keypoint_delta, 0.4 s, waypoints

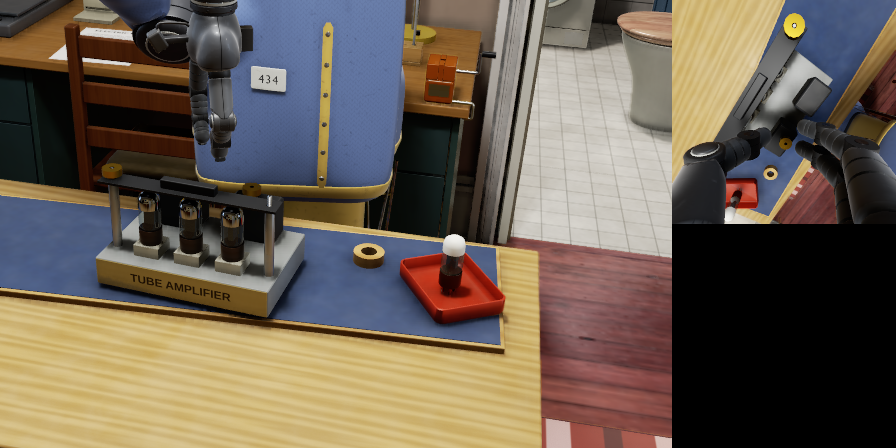R -139 508 1137, 0 100 0, -27 0 96, 32, tips 0 -28 176, 15 26 178, -15 26 178. Camera 725, 2 49 87, 100 -5 0

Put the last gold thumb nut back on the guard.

R546526511525499520479499479t500500500i500499500m500500500
